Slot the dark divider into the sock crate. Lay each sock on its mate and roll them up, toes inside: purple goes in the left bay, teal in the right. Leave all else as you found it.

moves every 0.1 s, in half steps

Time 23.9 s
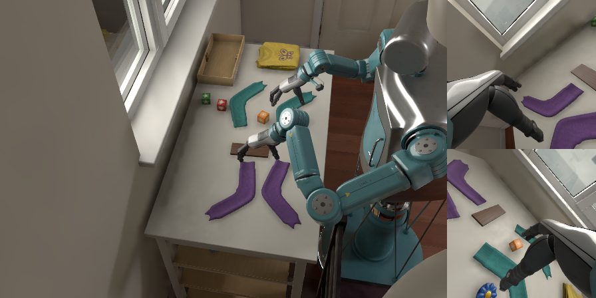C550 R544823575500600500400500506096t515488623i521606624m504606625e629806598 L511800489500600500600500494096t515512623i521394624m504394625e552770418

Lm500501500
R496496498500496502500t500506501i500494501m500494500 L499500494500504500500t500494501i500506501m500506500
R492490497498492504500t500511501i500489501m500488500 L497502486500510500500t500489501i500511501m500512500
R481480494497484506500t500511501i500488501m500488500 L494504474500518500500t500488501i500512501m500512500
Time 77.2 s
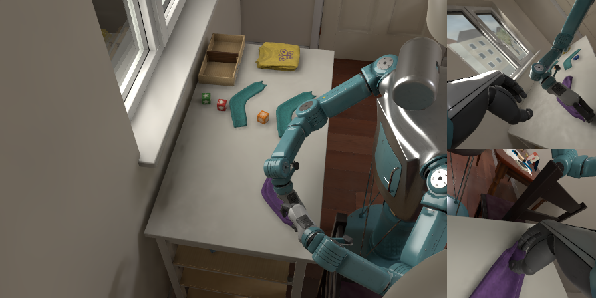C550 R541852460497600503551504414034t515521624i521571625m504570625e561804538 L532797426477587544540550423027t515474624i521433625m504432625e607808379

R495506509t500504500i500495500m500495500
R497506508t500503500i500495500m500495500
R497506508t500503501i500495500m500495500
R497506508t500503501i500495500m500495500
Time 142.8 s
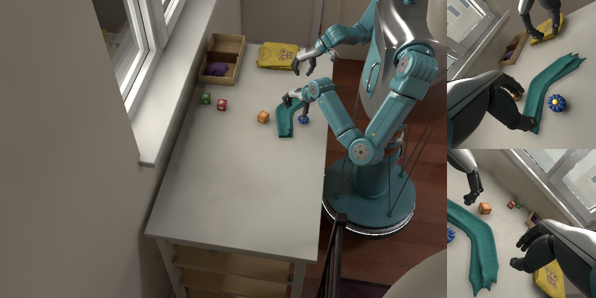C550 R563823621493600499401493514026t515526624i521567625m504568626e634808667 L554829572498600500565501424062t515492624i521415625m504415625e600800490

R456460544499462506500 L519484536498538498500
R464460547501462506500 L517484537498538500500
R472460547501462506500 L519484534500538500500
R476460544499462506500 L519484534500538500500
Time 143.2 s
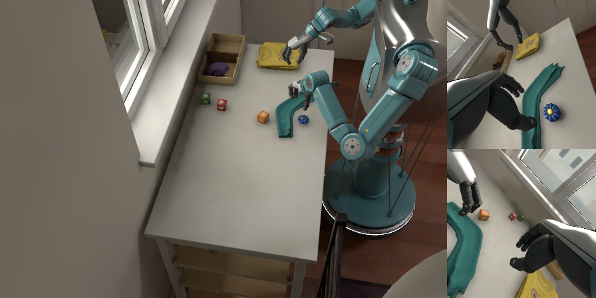C550 R555814630489599497402489485026t515526624i521567625m504568626e630798683 L558826580498600499541500409062t515492624i521415625m504415625e593797494

R474460543499464506500 L517484537500538500500
R468460543498464504500 L517484537498538498500
R464460543498462504500 L519486534498538498500
R466462541499464506500 L519486534500538500500
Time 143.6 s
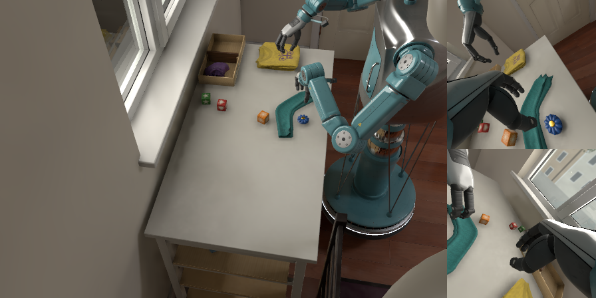C550 R548805639487599493410485459026t515526624i521567625m504568626e629787695 L562822588498600498513499401062t515492624i521415625m504415625e586794500

R473468535499470506500 L519484536500538500500
R480476524498478504500 L517484537498538500500
R489488513 L517484537498538500500
R496496504500496500500 L517484535500538500500
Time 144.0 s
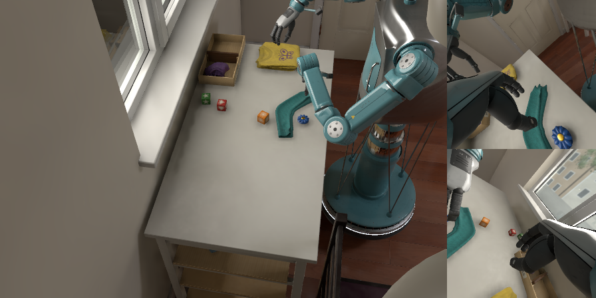C550 R543800645485598490418482445026t515526624i521567625m504568626e627781699 L565819596498600498485498401062t515492624i521415625m504415625e580791508

L519484534500538498500
L519486534498538498500
R500502500 L519484536498538500500
L519484536500538500500
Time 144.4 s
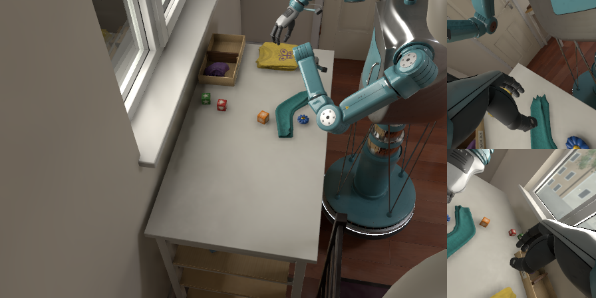C550 R543800645485598490419482445026t515526624i521567625m504568626e627781699 L569816603498600498458497410062t515492624i521415625m504415625e575787518

L517484537500538500500
L517486537498538500500
L519484536498538500500
L519484534500538500500e487468553
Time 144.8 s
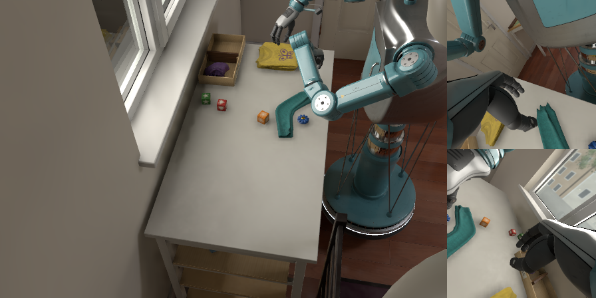C550 R543800645485598490419482445026t515526624i521567625m504568626e627781699 L573813610497600498436497423062t515492624i521415625m504415625e572782530

L519486532500536500500e484458548
L515486531498534500500e484456546
L512490523500524500500e487464535
L507494515500514500500e494476521
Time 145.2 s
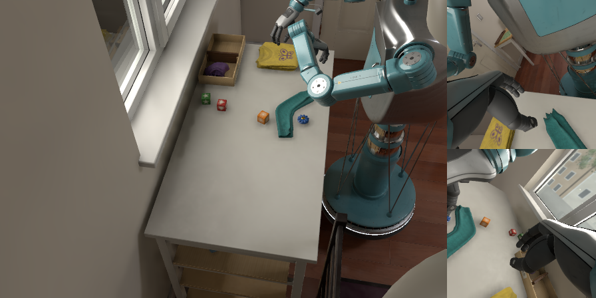C550 R543800645485598490419482445026t515526624i521567625m504568626e627781699 L576810617497600498419496442062t515492624i521415625m504415625e569774539

L503496506500508500500e497488510
Le498496504
hold
hold
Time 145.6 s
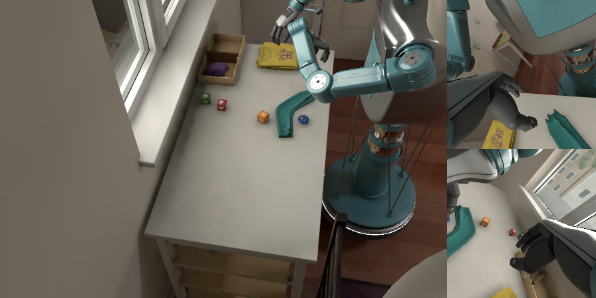C550 R543800645485598490419482445026t515526624i521567625m504568626e627781699 L577809618497600498416496446062t515492624i521415625m504415625e569772541

R500504500 L500506500
R500516500e499508506 L500516500e504528502
R500532500e497520510 L500532500e504552504
R498546500500500498500e497530512 L498546500e502564504
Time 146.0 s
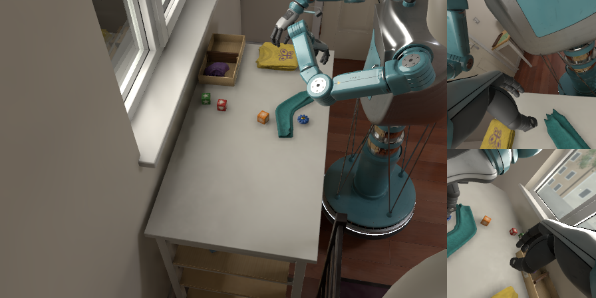C550 R543804645485598490419482445026t515526624i521567625m504568626e627783700 L577813618497600498416496446062t515492624i521415625m504415625e569777541

R498554500e499534510 L498552500500500498500e502564504
R500552500e501536508 L500550500e500562504
R500544500e499534508 L500544500e496556502
R500540500e497532510 L500540500e494552503
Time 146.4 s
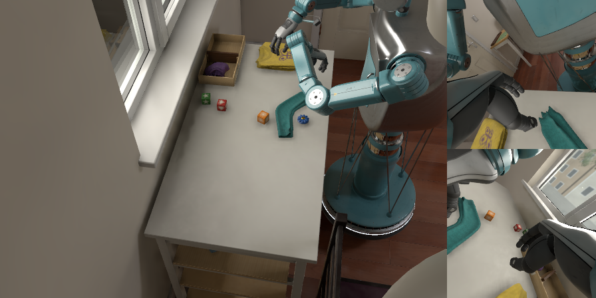C550 R543814645486599490418483445026t515526624i521567625m504568626e626790702 L577824618498600498416497446062t515492624i521415625m504415625e569791542

R500540500e497532510 L500540500e494552501
R500540500e497534508 L500540502e494552503
R500538500e497532510 L502540502e492552503
R500538500e497530510 L500540500e492552501
